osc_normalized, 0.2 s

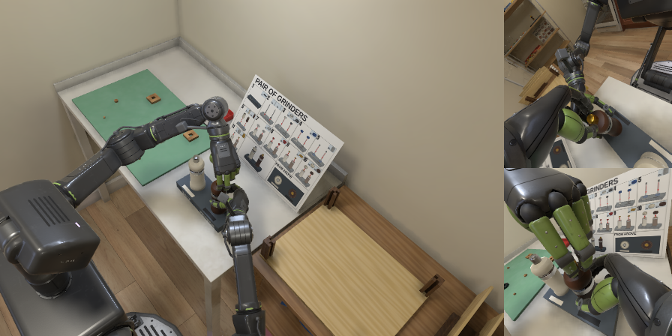R 519 94 109, -12 81 -57, 99 15 0, 46, tips 15 15 124, 24 77 126, 6 76 126, -10 41 66, -21 39 60. L 517 98 186, -1 1 -100, 36 93 1, 29, tips 15 -25 125, 24 -69 125, 6 -69 126, -10 -40 66, -22 -39 60. Base. Camera 82 -447 1113, 46 44 -78, 75 -65 7

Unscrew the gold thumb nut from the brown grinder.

[0.000, 0.000, 0.000, 0.000, 0.000, 0.000, 0.08, 0.000, -0.022, 0.000, 0.000, -0.025, 0.000, 0.000, 0.022, -0.005, 0.000, 0.000, 0.000, 0.000, 0.000, 0.000, 0.002, 0.002, -0.023, 0.000, 0.000, 0.000, 0.37, 0.000, 0.000, 0.000, 0.000, 0.000, 0.000, 0.000, 0.000, 0.000, 0.000, 0.000, 0.000, 0.000, 0.000, 0.000, 0.000, 0.000, 0.000]
